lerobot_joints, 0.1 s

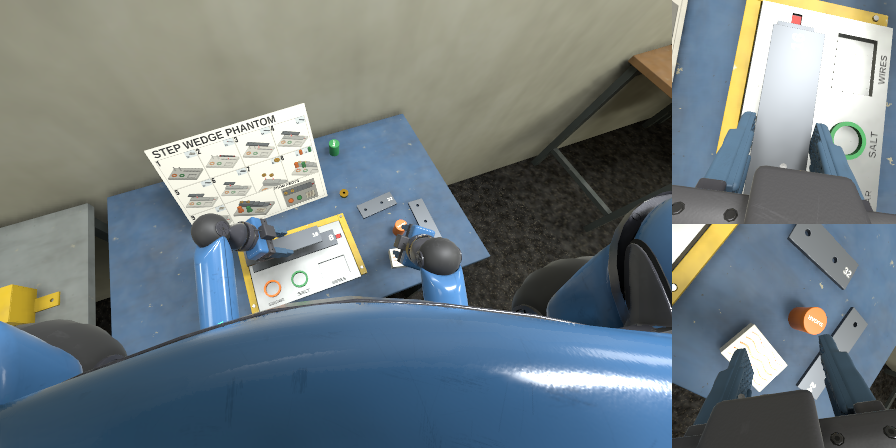R joints 0 -34 141 0 -79 -66, 329 -216 123, 48 0 -88, 80 -40 44, 61. L joints 2 -14 122 33 -99 -70, 369 103 99, 12 -54 -83, -97 -23 0, 50. Torso joints 768. Base. Head -7 66. Camera 90 -8 821, 41 -5 -91, -12 -99 0
{"right_j1.pos": 0.2, "right_j2.pos": -34.1, "right_j3.pos": 141.3, "right_j4.pos": 0.2, "right_j5.pos": -78.7, "right_j6.pos": -66.4, "right_grip.pos": 65, "left_j1.pos": 1.6, "left_j2.pos": -14.0, "left_j3.pos": 122.4, "left_j4.pos": 33.2, "left_j5.pos": -99.1, "left_j6.pos": -70.4, "left_grip.pos": 53, "t1.pos": 768.1, "forward.pos": 0.0, "left.pos": 0.0, "turn_left.pos": 0.0, "pan.pos": -6.8, "tilt.pos": 65.9}

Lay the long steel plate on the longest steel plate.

{"right_j1.pos": 0.2, "right_j2.pos": -34.1, "right_j3.pos": 141.3, "right_j4.pos": 0.2, "right_j5.pos": -78.6, "right_j6.pos": -66.4, "right_grip.pos": 65, "left_j1.pos": 1.6, "left_j2.pos": -14.3, "left_j3.pos": 122.1, "left_j4.pos": 33.1, "left_j5.pos": -98.6, "left_j6.pos": -70.6, "left_grip.pos": 42, "t1.pos": 768.4, "forward.pos": 0.0, "left.pos": 0.0, "turn_left.pos": 0.0, "pan.pos": -6.9, "tilt.pos": 65.8}
